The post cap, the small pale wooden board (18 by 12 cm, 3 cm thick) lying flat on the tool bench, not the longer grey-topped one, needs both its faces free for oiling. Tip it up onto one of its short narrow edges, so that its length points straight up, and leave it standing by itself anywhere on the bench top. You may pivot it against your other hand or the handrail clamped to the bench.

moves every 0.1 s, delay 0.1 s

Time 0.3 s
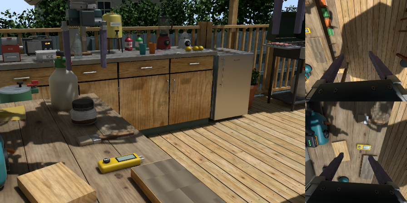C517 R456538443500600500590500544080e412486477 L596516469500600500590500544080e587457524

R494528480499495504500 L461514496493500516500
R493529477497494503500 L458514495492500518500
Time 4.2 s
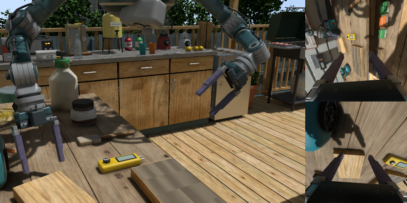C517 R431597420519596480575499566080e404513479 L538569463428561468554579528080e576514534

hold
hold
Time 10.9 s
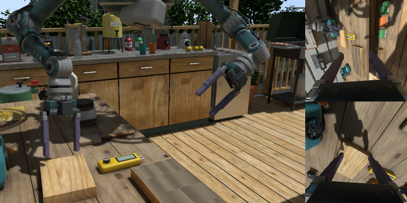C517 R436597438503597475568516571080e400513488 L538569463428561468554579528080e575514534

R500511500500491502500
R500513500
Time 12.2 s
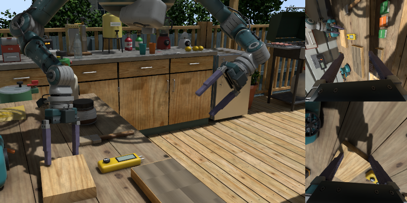C517 R437603439501597474564520574080e403516489 L538569462428561468554579528080e575514534

R504505521502520499500
R505505520502520498500
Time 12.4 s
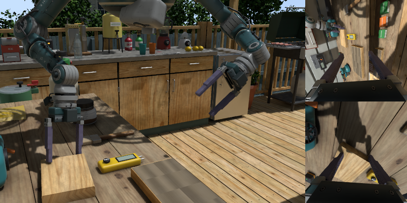C517 R437603442497596474573520565080e404518492 L538569463428561468554579528080e575514534

R505505519502520498500
R506505518503520498500
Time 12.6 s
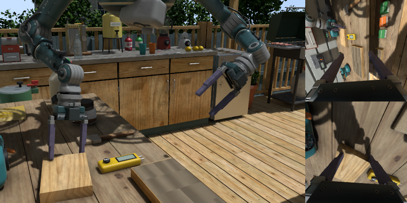C517 R438603445494596473581520555080e406520496 L538569463428561468554579528080e575514534

R508505518503520498500
R509505517503520498500
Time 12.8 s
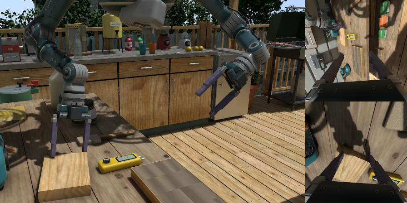C517 R439603448491596474588520544080e409522499 L538569463428561468554579528080e575514534

R510505515502520498500
R510505512502520498500
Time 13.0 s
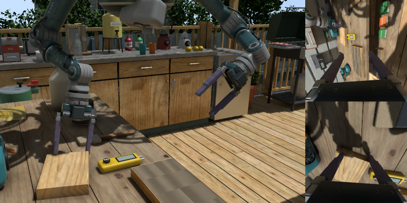C517 R441603450488596476593520532080e412524501 L538569463428561468554579528080e575514534

R511504510502520498500
R511503509502520498500
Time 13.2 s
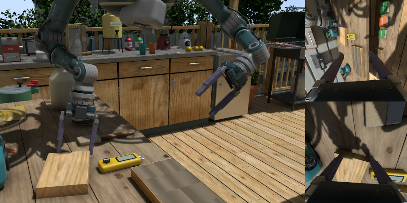C517 R442604452485596478596519519080e416526503 L538569463428561468554579528080e575514534

R510502505501519498500
R509500503500518499500
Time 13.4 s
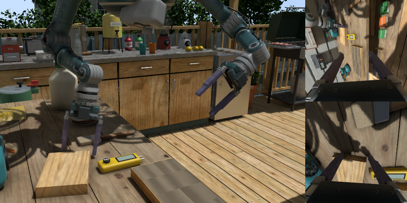C517 R445604454483597481598518506080e420528504 L538569463428561468554579528080e575514534

R506500502500512500500
hold
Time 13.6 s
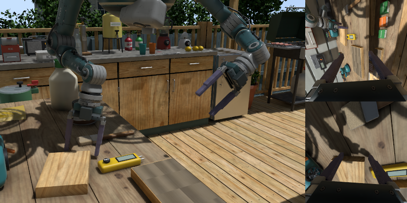C517 R446605455482597484598517493080e423529505 L538569463428561468554579528080e575514534

hold
R500486500500500500460 L483503499500499500460
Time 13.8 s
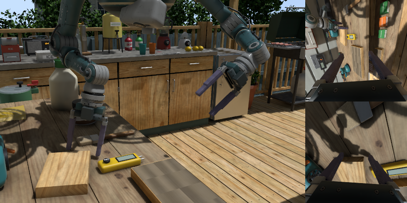C517 R447604455481597485598518489080e425530505 L538569463428561468554579528080e575514534

R500473498500499500460 L466505497500498500460
R500472490502493501460 L455507497500497501460
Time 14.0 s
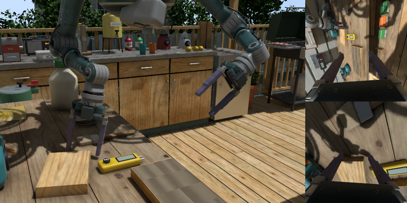C517 R447603455481597485598518489080e424529505 L537569463428561467554579528080e575515535

R501480481505486502500 L457506497499497501500
R503486475506482502460 L456506497499497501500
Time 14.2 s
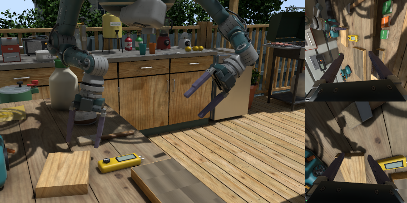C517 R447597454481597485598518492070e423529505 L528571462428561466554579530080e573517535

R502490474506481502460 L457507497499497501460
R503493474506481502460 L457507497500497501460
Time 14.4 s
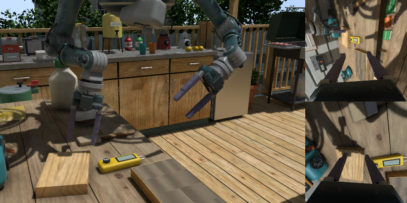C517 R448594449481597487598520505052e423529499 L519572462429560464552580530064e570519535

R502494474506481502460 L457506497500497501460
R502494474506481502466 L457506497500497500460
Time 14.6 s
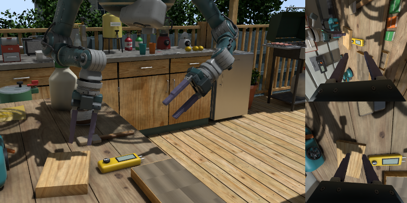C517 R448592444482598488596520519034e423529492 L510573461429560463551580531046e567522535

R502494474506481502500 L457507497500497500463
R502495473506481502500 L457507497499497501500
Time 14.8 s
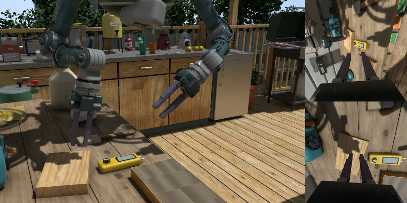C517 R448591438482598490592521533016e423528486 L501575460430560461550580532028e563524534

R502495472506482502500 L457507497499497501500
R502494473506482502500 L458507497500497500500
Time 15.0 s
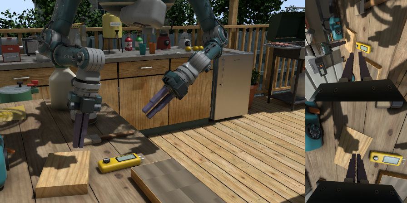C517 R449590433481598492587520546000e424527480 L492576460430559459549581533010e557527533

R503494472506481502500 L458507497500497500500
R502494472506481502500 L457507497500497501500
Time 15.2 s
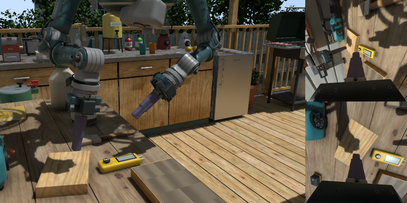C517 R449589427481598494580519557000e426525474 L484577459431559458548581534000e551529532

R502494471506481502500 L456507498500497501500
R502493471505481502500 L456506497500497500500
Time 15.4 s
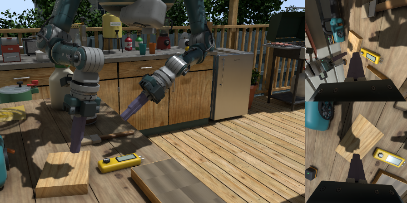C517 R450588422480598496571518568000e429523469 L475579459431558456547581534000e544531531

R503493471505481502500 L458507498500497500500
R502493470505481502500 L461506497
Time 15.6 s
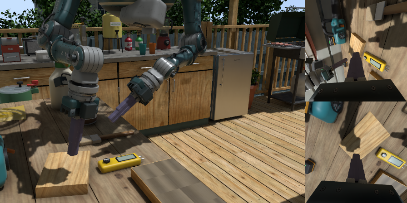C517 R450586416479598497561516577000e432520463 L466580458432558455546581535000e536531530

R502494470506482501500 L465506498499498501500
R503494471505482501500 L471504498
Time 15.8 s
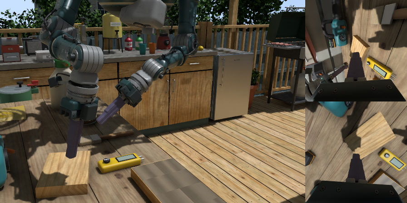C517 R450585410478598498550513585000e436516458 L458582458433558454545581536000e529531529

R503494474505483502500 L478504499500498500500
R501496483503489501500 L488502499
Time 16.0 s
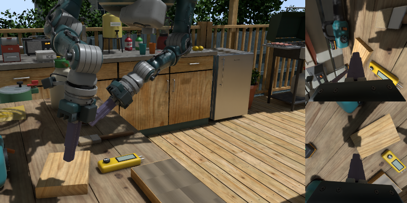C517 R451584404478597499539510591000e441512453 L451582457433557452544582536000e523530528

hold
hold
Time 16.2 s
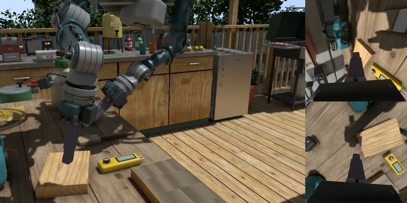C517 R451582400477597500531507595000e447507449 L448583457434557452544582537000e520530527

L500500500
hold
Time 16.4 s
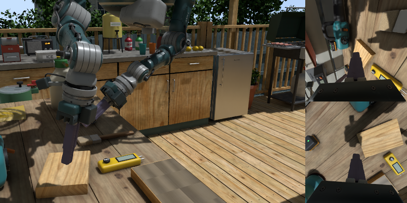C517 R451583400477597500530507595000e447507449 L448583457434557452544582537000e520530527

hold
R500502500 L500502500
R500508500e500508500 L500508500e503508498
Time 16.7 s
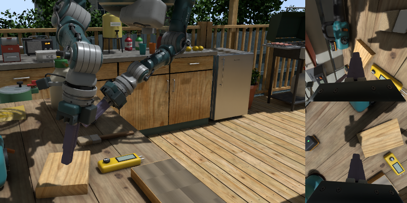C517 R451583400477597500530508595000e447507449 L448583457434557452544582537000e520529527

R500516500e499517500 L500516500e503517499
R500524501e501523500 L501524500e501523499
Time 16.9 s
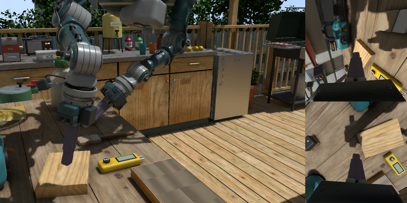C517 R451584399477597500530508595000e447507449 L448584457434557452544582537000e520530527

R500528500e506520499 L500528500e500522497
R501527499e506519499 L500527500e500521497
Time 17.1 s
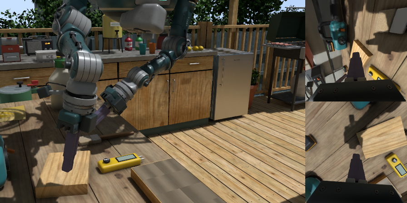C517 R451589400477597500530507595000e447512449 L448589457434557452544582537000e520535527

R500524499e502521499 L500524500e500522499
R500521500e499523500 L500520500e500523501
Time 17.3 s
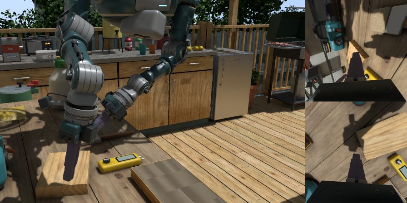C517 R451595400477597500530507595000e449516449 L448595457434557452544582537000e520539526

R500521500e498523500 L500521500e500523501
R500520500e497524501 L500520500e500523501
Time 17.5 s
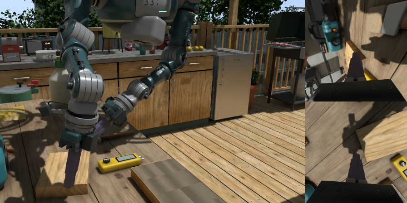C517 R451599400477597500530508595000e449521449 L448599457434557452544582537000e520544526

R500515500e494523501 L500515500e500522503
Re495514501 Le500513503
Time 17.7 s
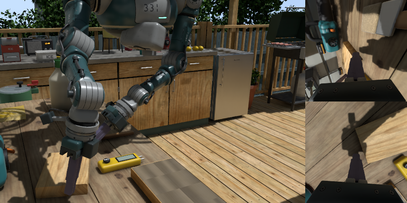C517 R451603400477597500530508595000e448525449 L448603457434557452544582537000e520548526

hold
hold
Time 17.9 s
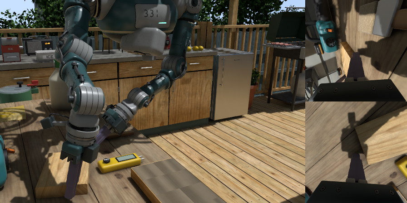C517 R451605400477597500530508595000e447529449 L448605457434557452544582537000e521552527

hold
L500501500
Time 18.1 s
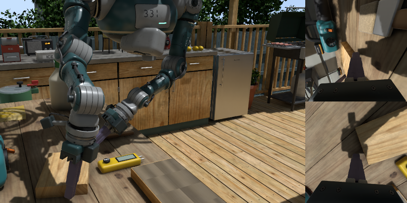C517 R451605400477597500530508595000e447529449 L448605457434557452544582537000e521552527

R500500500
R499500502 L500500496
R499501506500499501500 L501500491
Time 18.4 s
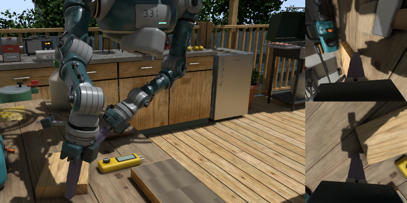C517 R451605400477597500530508595000e447529449 L448605457434557452544582537000e521552527

R498501508 L502500488
R499501509 L502500490e505496485
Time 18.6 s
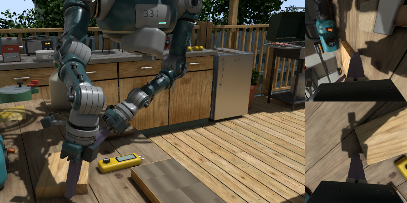C517 R451605401477597499530508595000e445530450 L448605456434557452544582537000e520551525

R495500509500501500500 L502500495e506498491
R491500508500502501500 L503500501
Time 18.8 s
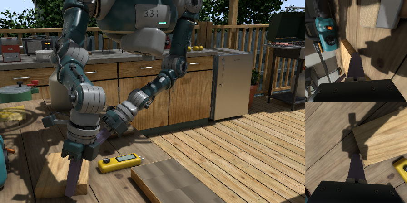C517 R451605402476597499529508595000e443532452 L448605454434557452544582537000e521550522

R483500511501504503500 L504500506
R479501514502506504500 L507500508
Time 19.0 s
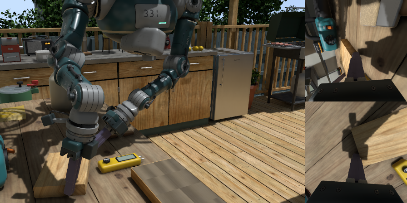C517 R449605403476597499530509595000e440534453 L449605454433557452544582537000e522550522

R474500515503510505500 L509499505
R471500515503513505500 L511499502
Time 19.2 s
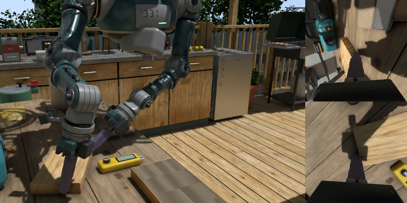C517 R445605406473596500533509594000e437535454 L450605456433558453544582537000e523551524

R470500514504515505500 L510499497
R471500514504516504500 L508499495
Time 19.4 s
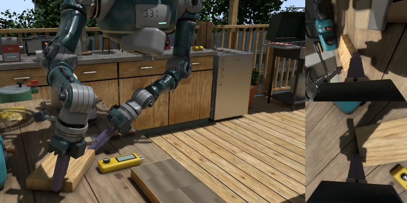C517 R440605408470595504541509591000e434535455 L452605457434558453545582537000e525552526

R475500513504515503500 L505499493
R479500512504512502500 L503499493499500500500
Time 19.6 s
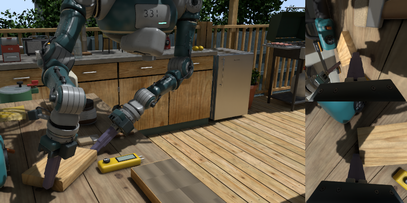C517 R434605410468594509550509586000e432535455 L454605456434558453545582537000e527552526

R484500509504509502500 L502499493499501500500
R488500508503508501500 L502499494
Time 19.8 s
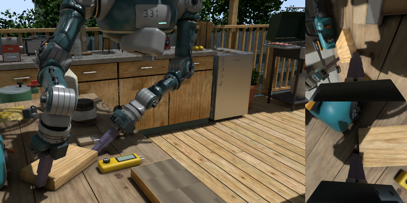C517 R429605413468594514557508582000e431534455 L455605455434558452545582537000e527552525

R494499505502506501500 L501499496500501500500
R497500504
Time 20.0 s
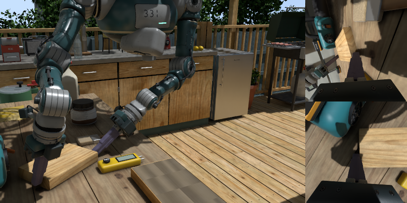C517 R426605414468593517561507579000e430534455 L455605454433558453545582536000e528552523

hold
hold
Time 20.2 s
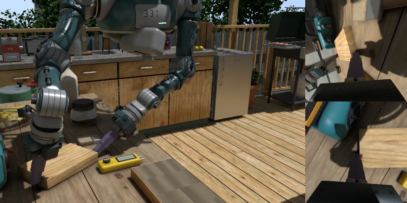C517 R426605415468593518563507577000e430534455 L456605454433558454545581536000e528551523

hold
R497500507503505499500 L499499499500502500500
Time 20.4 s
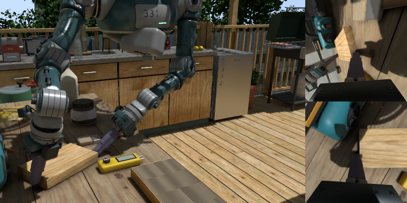C517 R425605415467593519563507577000e430534455 L456605454433558454545581536000e528551523

R492500512505510499500 L500499499500504500500
R485500516508514500500 L499499495500506499500
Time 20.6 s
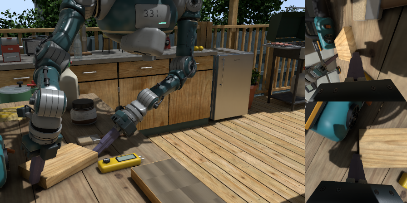C517 R424605416469593521566505575000e430534455 L456605454432558455546581536000e529551522

R482499518509516500500 L500499491500507499500
R486499526510517499500 L506499493500507499500
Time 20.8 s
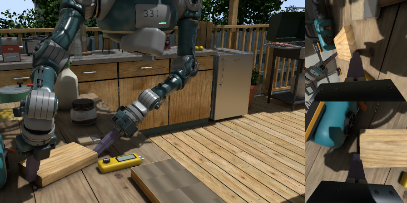C517 R421605419471591529573502568000e430533454 L456605454431559458549581534000e530550520

R496499533509517499500 L513498501500506499500
R509500537509515499500 L521498508500506499500
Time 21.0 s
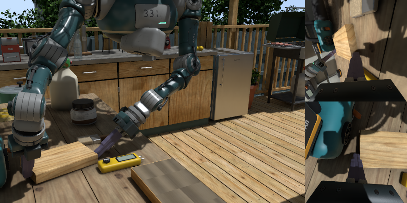C517 R418604424475589537580498559000e429531453 L458605452430560461551580532000e531549516

R519499535508513500500 L526498512500506499500
R527499531507512499500 L530499514500505500500
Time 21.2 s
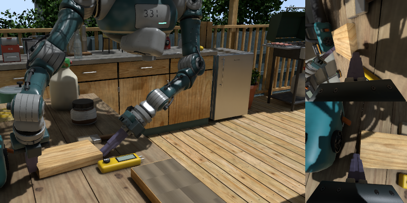C517 R420604431479587544586495551000e427533456 L463605454429561464553579530000e535549517

R530500526505510499500 L530499514500504500500
R528500519504506499500 L525499512
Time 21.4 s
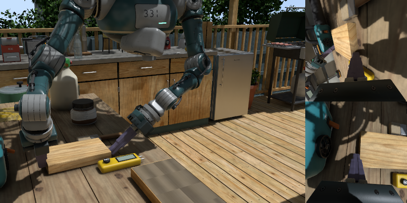C517 R425604437482585549590493544000e426536459 L469605457428561467554579529000e542549519

R523500513 L519498510e520498509
R515499508 L515496509
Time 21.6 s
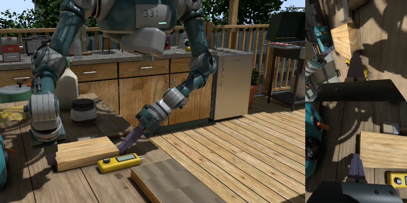C517 R430604440484585551591493541000e426538461 L474605460428561468555579528000e547549521

R509500505 L512492508
L507486506
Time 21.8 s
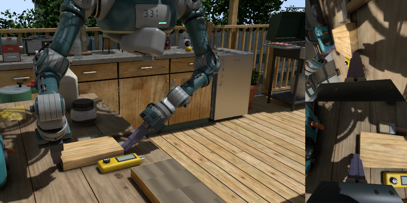C517 R432604441484584551591492541000e427539462 L477604461428561467554579528000e550549523

R503500501 L501481505
L493482502
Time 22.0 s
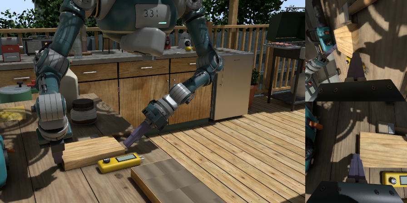C517 R433604441485584552591492541000e427540462 L478601462428561467554579528000e553548524

L487488500
L484494499
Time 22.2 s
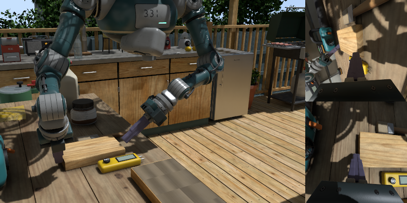C517 R433604441485584552591491541000e427540462 L477598463428561468554579528000e554548525

L485498498
L488503499
